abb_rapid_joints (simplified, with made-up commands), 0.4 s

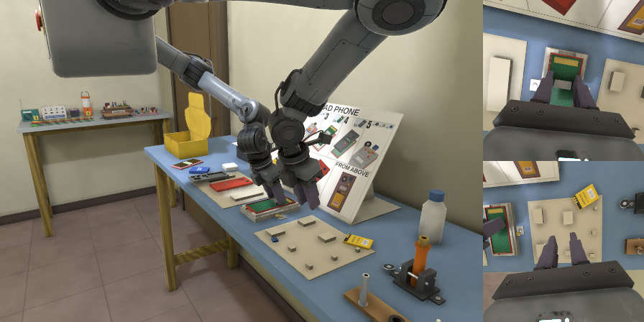R joints 83 48 -124 121 -43 -43 -35, 401 -209 1051, 39 4 -92, 10 -100 0, 26. L joints 60 11 -103 84 -55 -49 -29, 457 -1 972, 41 -1 -91, -1 -100 0, 40. Torso joints 671. Base. Camera -99 -756 1382, 47 83 -30, 86 -50 -2
T_ROB_R: MoveAbsJ [83.1,47.5,-124.5,121.4,-42.7,-43.3,-35.4], v10, fine, tool0;
T_ROB_R: g_MoveTo 26.1;
T_ROB_L: MoveAbsJ [60.1,11.4,-102.6,83.9,-54.9,-49.4,-28.6], v10, fine, tool0;
T_ROB_L: g_MoveTo 39.5;
Set_torso [671.5];
Set_base [0.0,0.0,0.0];

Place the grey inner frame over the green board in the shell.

T_ROB_R: MoveAbsJ [83.1,47.4,-124.5,121.4,-42.8,-43.3,-35.3], v10, fine, tool0;
T_ROB_L: MoveAbsJ [61.8,18.0,-100.8,91.7,-59.2,-48.8,-26.8], v150, fine, tool0;
Set_base [0.1,0.0,0.0];
